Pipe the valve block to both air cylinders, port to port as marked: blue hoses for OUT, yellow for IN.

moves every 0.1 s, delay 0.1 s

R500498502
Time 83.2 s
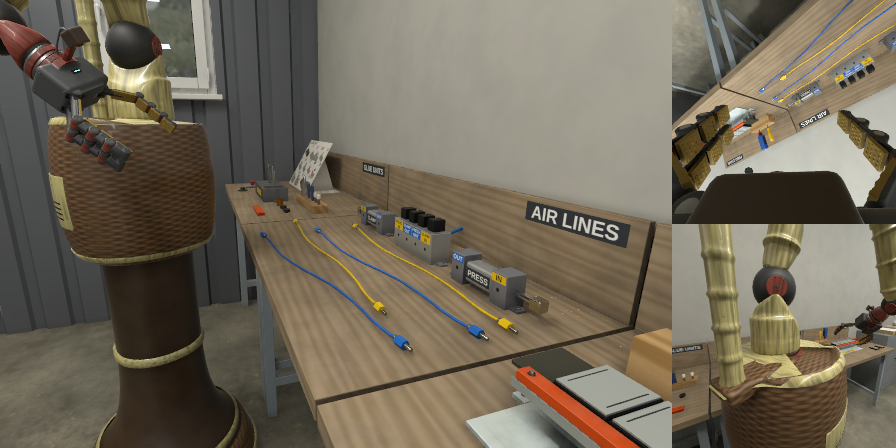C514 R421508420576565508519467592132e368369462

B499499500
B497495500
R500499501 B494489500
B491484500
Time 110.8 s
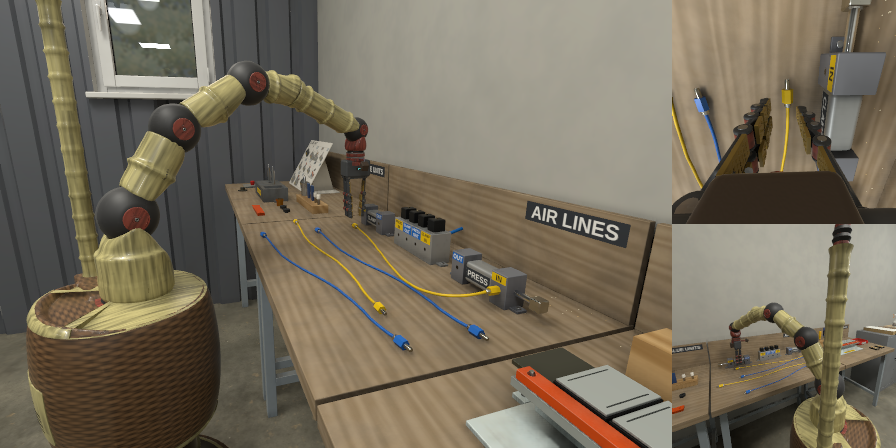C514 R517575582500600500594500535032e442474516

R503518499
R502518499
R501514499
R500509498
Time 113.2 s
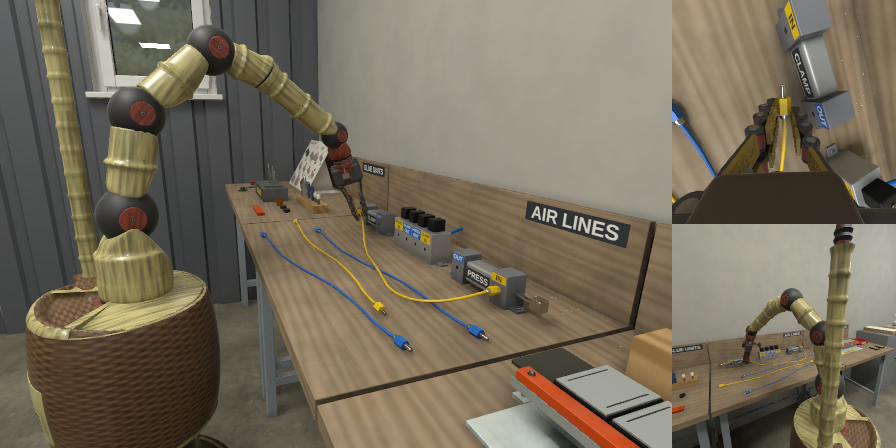C514 R521570565535589528594467488016e422455491

R506496465512529504500
R506497465510529506500
R506499464508529508500
R507501465505529511500
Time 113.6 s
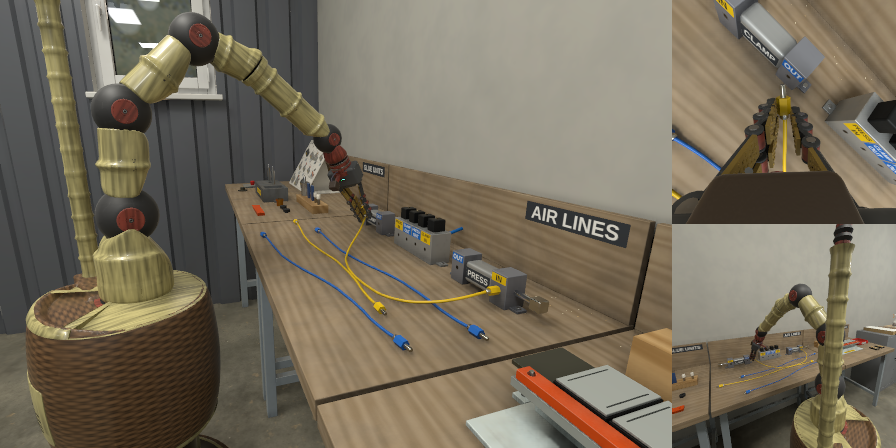C514 R523569550542586527580478445016e419452485

R508503465503529514500
R510506467500527517500
R511508468497524520500
R512511473494520523500
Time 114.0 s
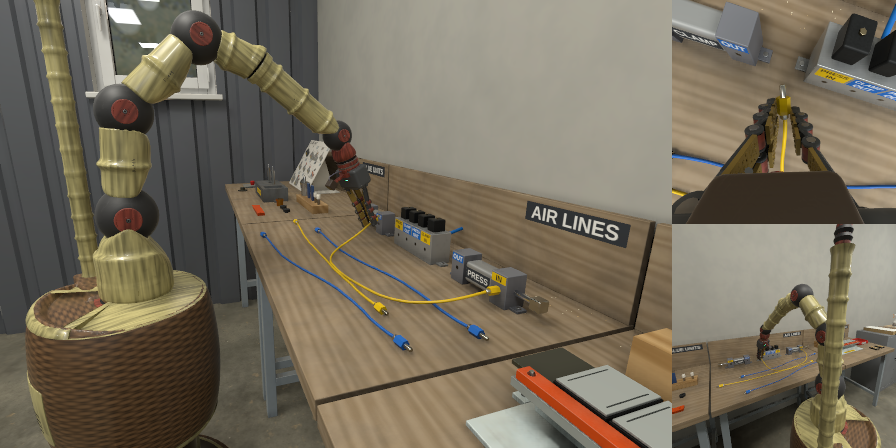C514 R527572536531594514554495416016e427454485

R513512480493517522500
R512512489493512517500
R509509496495508511500
R504504499497504506500
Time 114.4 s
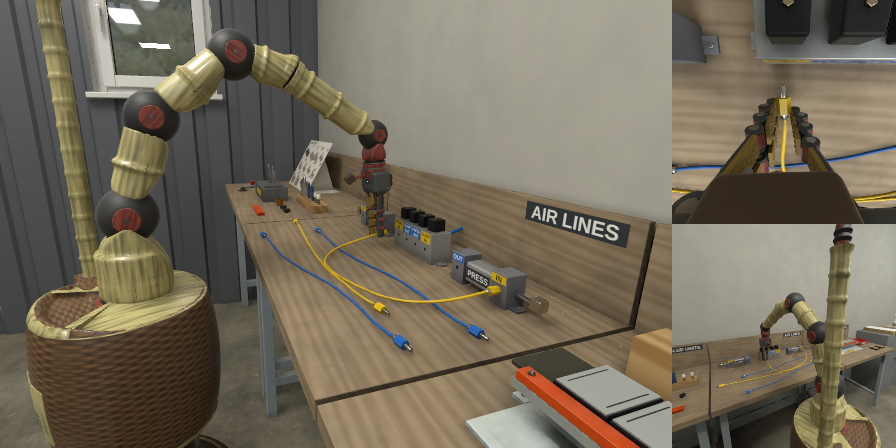C514 R533577529504600501534500406016e443464489

R500500500
hold
hold
hold
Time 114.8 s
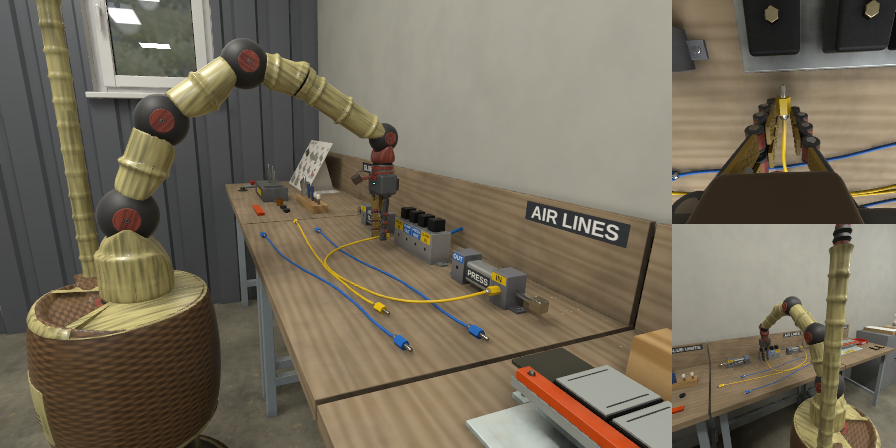C514 R533578528500600500531500405016e445465490

hold
hold
R499498500
R498498501
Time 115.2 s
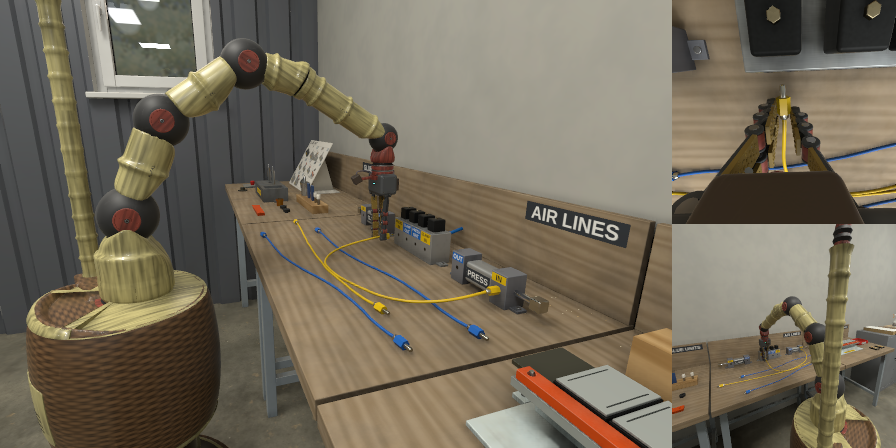C514 R533578529500600500532500405016e445465490

hold
hold
hold
R502498501
R506498502
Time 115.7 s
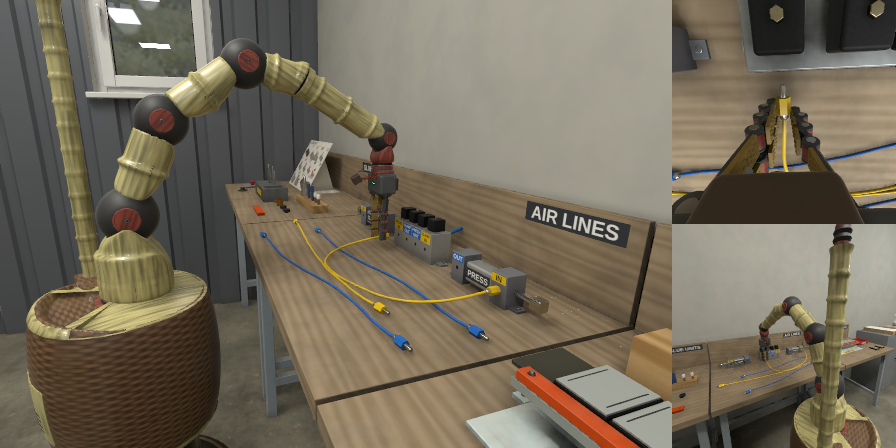C514 R533578529500600500532500405016e445465490

R508499503
R507499502
R506498502
R505497502
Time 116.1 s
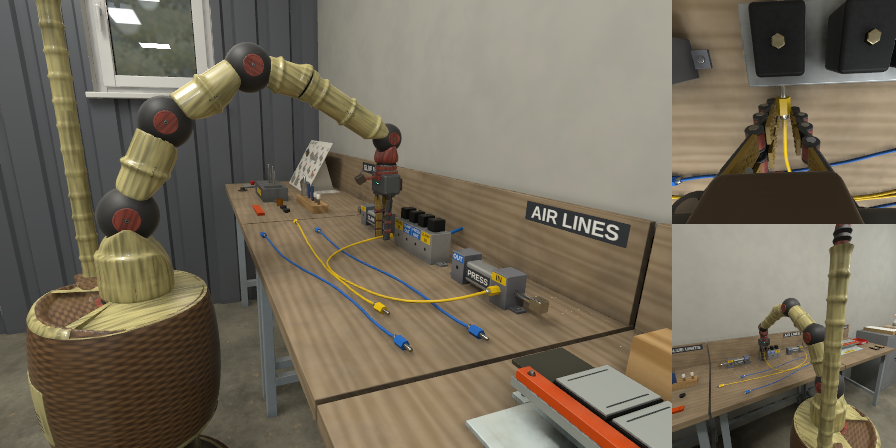C514 R537578530500600500532500405016e448467491

R505498502
R506498502
R507497503501500499500
R508497503
